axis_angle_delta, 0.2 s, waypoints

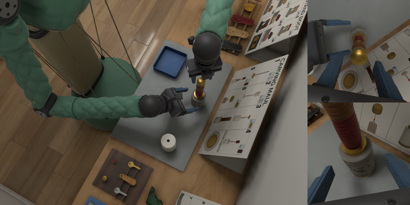R 666 -99 86, 52 64 -57, 78 -63 0, 86. L 691 -68 254, 0 0 -100, 78 63 0, 51. Camera 808 -527 1213, -23 29 -93, 89 45 -8

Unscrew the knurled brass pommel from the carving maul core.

right position: 1.1 1.3 -1.4; rotation: 0.48 0.87 -0.12 0.1; gripper: 7.8
left position: 0.0 0.0 -1.9; rotation: 0.44 0.89 -0.16 0.1; gripper: 4.6
